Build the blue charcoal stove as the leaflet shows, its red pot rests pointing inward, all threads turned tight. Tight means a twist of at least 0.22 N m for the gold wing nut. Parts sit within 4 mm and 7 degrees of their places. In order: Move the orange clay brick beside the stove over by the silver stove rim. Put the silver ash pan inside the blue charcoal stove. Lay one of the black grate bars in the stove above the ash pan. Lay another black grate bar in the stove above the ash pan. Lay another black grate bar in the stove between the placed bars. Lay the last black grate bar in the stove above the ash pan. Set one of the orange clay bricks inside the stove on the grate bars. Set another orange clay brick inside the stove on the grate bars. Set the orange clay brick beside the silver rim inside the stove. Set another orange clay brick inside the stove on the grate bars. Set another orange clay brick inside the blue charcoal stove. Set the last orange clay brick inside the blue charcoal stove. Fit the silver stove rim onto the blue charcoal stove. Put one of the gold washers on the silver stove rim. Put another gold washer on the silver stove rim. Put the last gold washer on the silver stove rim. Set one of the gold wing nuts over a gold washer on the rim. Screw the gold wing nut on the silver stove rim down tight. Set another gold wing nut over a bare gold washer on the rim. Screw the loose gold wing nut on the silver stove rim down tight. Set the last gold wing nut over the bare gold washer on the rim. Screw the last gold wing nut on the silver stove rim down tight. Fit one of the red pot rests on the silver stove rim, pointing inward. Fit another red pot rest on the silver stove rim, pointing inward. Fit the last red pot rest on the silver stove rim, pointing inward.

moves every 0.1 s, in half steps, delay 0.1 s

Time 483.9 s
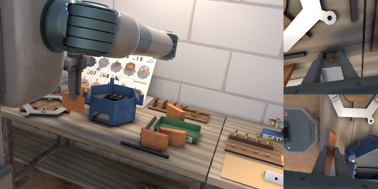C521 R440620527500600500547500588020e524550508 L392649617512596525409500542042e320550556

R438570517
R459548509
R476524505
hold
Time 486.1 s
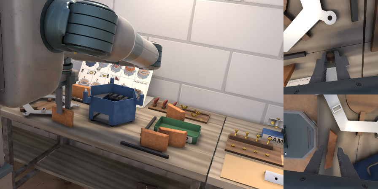C521 R429637530500600500546500589040e512562510 L392649617512596525409500542021e320550556

R522428488 L503402482e479448500
R545414477 L506368463
R581412463 L508352438
R611420451 L511356414
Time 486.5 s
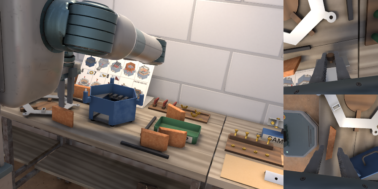C521 R433627529500600500546500589040e515557510 L393635615512596525409500542021e317543556

R636436444 L515386384
R649450446 L519416358500498500500
R658460464 L525444337
R664466485 L537458328
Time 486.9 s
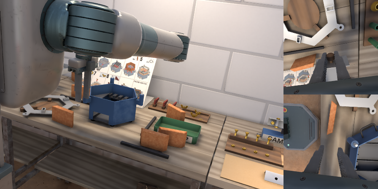C521 R453617521500600501546500589040e533550502 L395618597512596525409500542021e310535553

R668470505 L556464329500498500500e527490515
R669476517 L576466333
R670480523 L592468337500498500500
R671482525 L599468342
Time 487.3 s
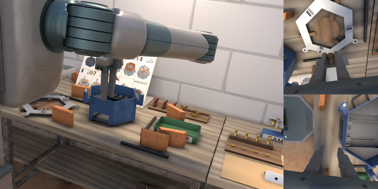C521 R479612522500600500546500589040e553545485 L403613571511596526409500540021e311533553

R671482525e577470396 L602468343498498501500
R671482525e564470403 L602468343
R669482524 L602468343499498498500
R667482524 L602468343e702498539
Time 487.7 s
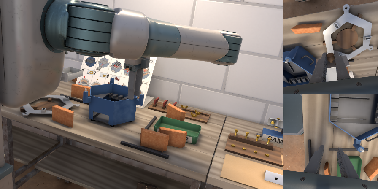C521 R509610526499600500546501589040e568539465 L421607544510596525408499539021e338533564

R660484524 L602472343499498498500
R650484523 L602478343
R623486518 L600488344500498500500
R591488512 L598496346e737500465
